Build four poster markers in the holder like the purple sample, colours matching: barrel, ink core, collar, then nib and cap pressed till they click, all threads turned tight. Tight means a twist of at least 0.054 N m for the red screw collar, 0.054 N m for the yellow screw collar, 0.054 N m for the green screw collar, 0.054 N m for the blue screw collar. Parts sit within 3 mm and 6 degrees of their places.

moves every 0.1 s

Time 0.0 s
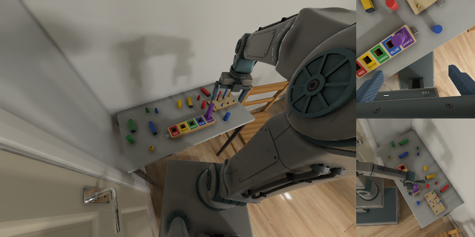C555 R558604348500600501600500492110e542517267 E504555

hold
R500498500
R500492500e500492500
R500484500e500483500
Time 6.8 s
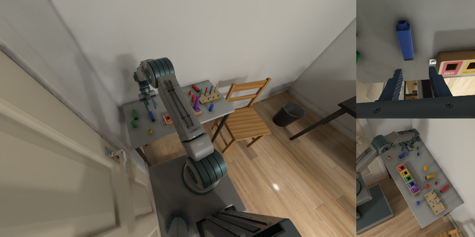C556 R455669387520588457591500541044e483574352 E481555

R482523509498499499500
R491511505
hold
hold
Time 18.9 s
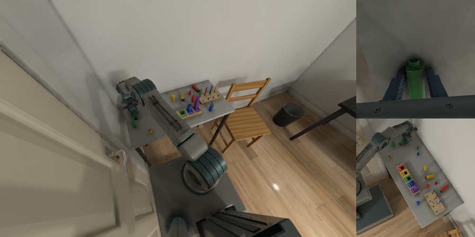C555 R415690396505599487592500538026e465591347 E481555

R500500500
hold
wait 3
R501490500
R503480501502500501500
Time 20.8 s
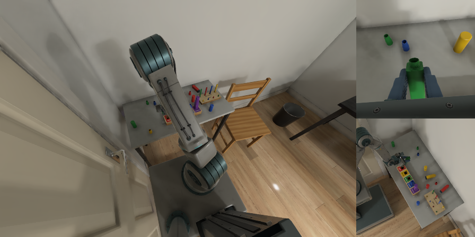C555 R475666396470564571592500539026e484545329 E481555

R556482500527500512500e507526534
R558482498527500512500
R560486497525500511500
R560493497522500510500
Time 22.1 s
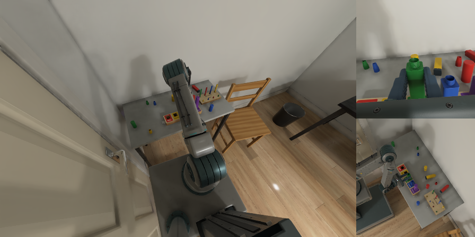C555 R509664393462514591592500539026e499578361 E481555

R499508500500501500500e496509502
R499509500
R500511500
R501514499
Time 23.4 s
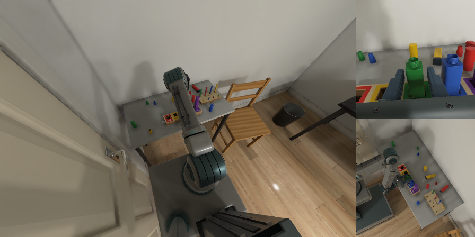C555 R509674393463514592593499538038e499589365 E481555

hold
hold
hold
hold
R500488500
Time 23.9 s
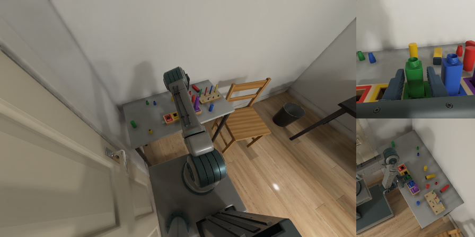C555 R509674393463514592593499538038e499589365 E481555

R499476501499500500500e494472490
R500466507491502497500e484442473
R500464513483506493506
R502472521478511492500
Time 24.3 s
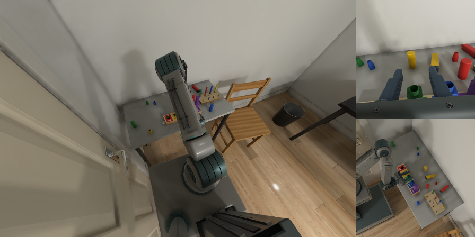C555 R509661397469531590594500533044e494568354 E481555

R504486528476516492500
R504500533474519493500
R503508531473519495500
R502513528472518497500
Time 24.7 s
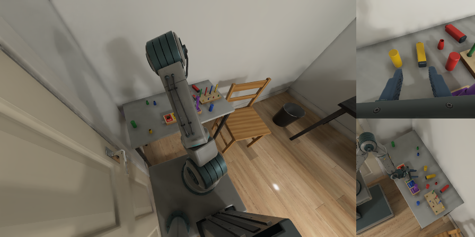C555 R511661410493563577600501508044e493545336 E481555

R502516528471515498500
R501517524473509499500
R501515520476503499500
R502514518478500499500
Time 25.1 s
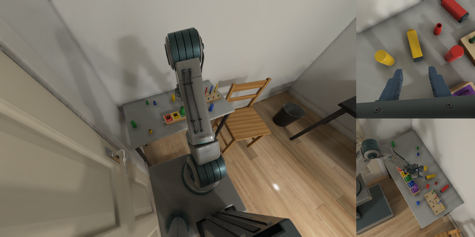C555 R511666418501585553600500497044e505544340 E481555

R500514522477496499500e565520532
R499515526474492499500e560535537
R498516528473490500500e544549539
R498517529474490499500e522559539
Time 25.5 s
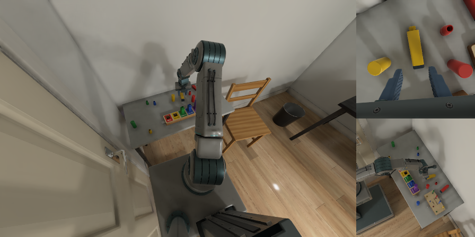C556 R510672429500598521600499507044e528557354 E481555

R498516528477492499500
R499514526482496498500
R500510519488498498500
R499504510
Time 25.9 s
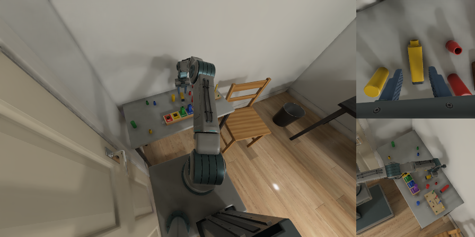C556 R510679440501600493599500515044e528582366 E481555

R500500503499500500500
hold
R500500500
hold
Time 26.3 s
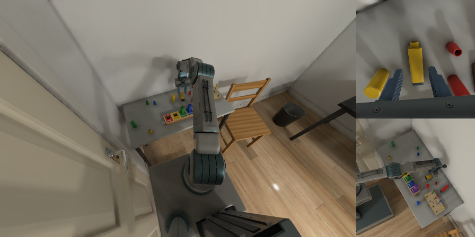C556 R510679440501600493599500515044e527584367 E481555

hold
hold
hold
R500513500
R501525500
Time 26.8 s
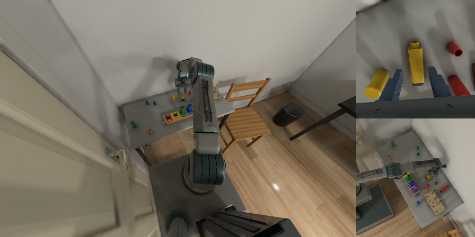C555 R510680440501600493599500515044e527584367 E481555

R501530499
R501524500
R501514499
R500505500
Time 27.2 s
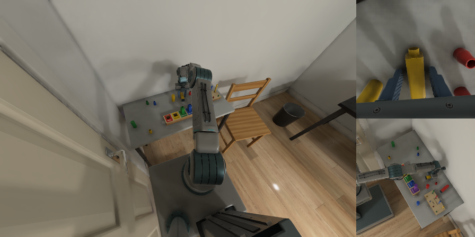C555 R510690440501600493599500515044e527591369 E481555

hold
R500499500500500500477
hold
hold
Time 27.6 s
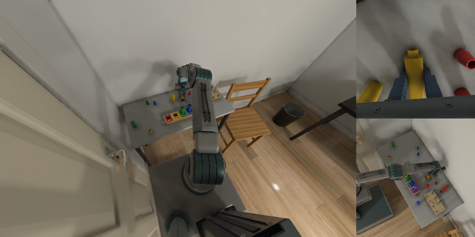C555 R510690440501600493599500515025e527591369 E481555

hold
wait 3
R500489499501500500500
R499479496503500500500
R497476487509499501500
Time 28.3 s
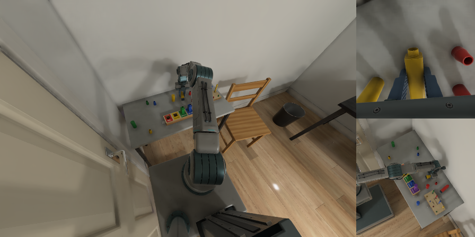C556 R510686439501600495599500515026e527586367 E481555

R495480478514497503500
R494481472518496504500
R492482467523496504500
R489483463527496505500
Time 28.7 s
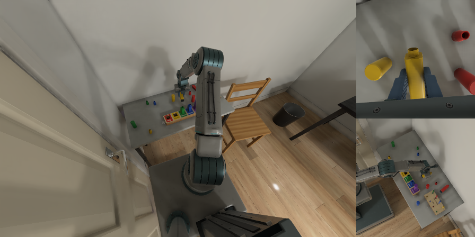C556 R508678429497598520598499519026e529561356 E481555

R486483462528495507500
R484484464528495508500
R483485469528495508500
R483484473529495508500
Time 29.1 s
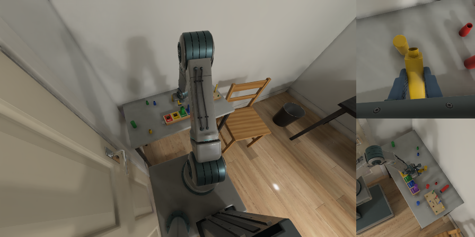C555 R502672414485581557597500526026e512546343 E481555

R484483476529495509500
R486485478529496509500
R487488477529496510500
R488492475529495510500
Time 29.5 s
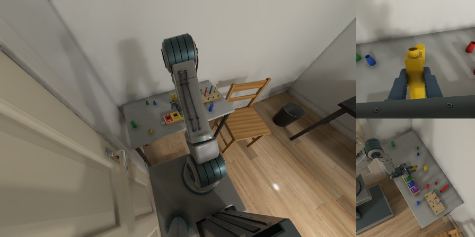C555 R496665404472550582595500532026e502551345 E481555

R493498470528495511500
R498503467526496511500
R503508468520497509500
R505509475514498506500
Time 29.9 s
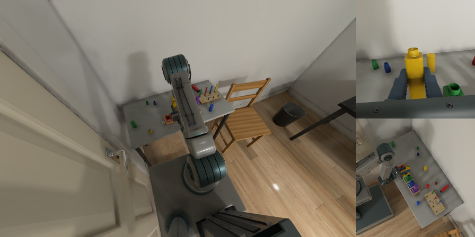C556 R494665393463517591593500537026e499574359 E481555

R504507486
R501504495
hold
hold
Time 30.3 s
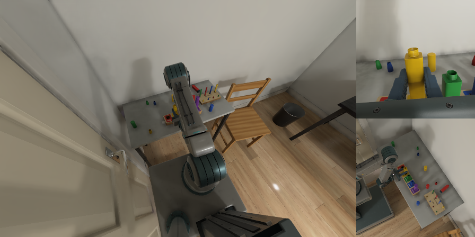C555 R495667388462508592592500538026e499582363 E481555

hold
hold
R501500500501500500500
hold
hold
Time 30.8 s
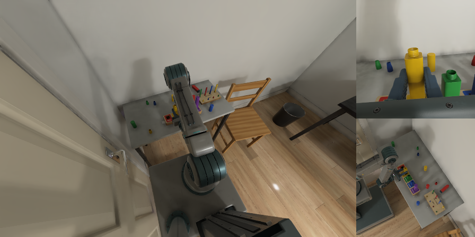C556 R496667388462507592592500538026e499583363 E481555

hold
R500503500
R500505499
R501506499
R501506499
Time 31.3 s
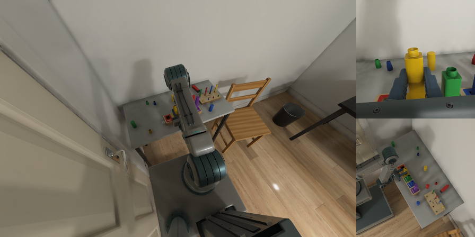C556 R496669388462507592592500538026e499585364 E481555

R500507499
R500508500e508506505
R500511500e517511507
R501515500e521514509
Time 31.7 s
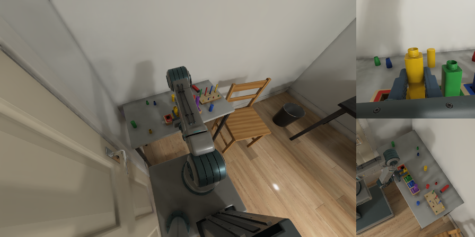C555 R496672388462507592592499538026e503588366 E481555

R500517500e520516509
R500515499e517515507
R500509499e510509504
hold
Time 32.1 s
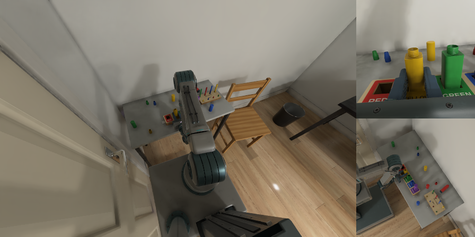C556 R496678388462507592592499538026e509594368 E481555

R500500500
hold
R500500500499500500512
hold
